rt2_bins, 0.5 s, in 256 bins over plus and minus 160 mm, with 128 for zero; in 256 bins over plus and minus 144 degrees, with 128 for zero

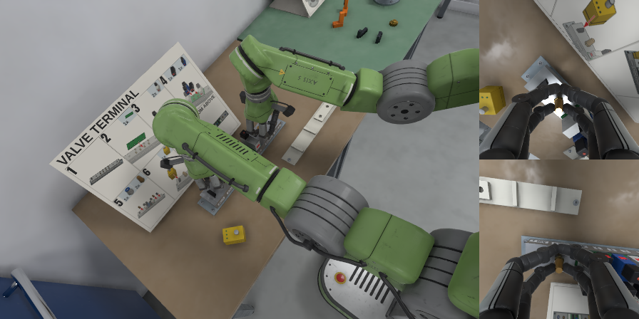R 536 10 61, 0 0 -100, -16 99 0, 0, tips 18 -6 142, 18 4 142, -18 11 146, -18 -12 146. L 564 209 61, 0 0 -100, 72 -70 0, 0, tips 18 8 146, 18 -5 146, -18 -13 146, -18 13 146. Base. Camera 228 330 699, 42 -28 -86, -77 -61 -18

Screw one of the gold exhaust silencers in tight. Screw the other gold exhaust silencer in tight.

0 128 128 128 128 128 128 245 128 106 142 128 157 151 128 156 151 128 100 151 128 128 128 128 128 128 255 128 128 128 128 128 128 128 128 128 128 128 128 128 128 128
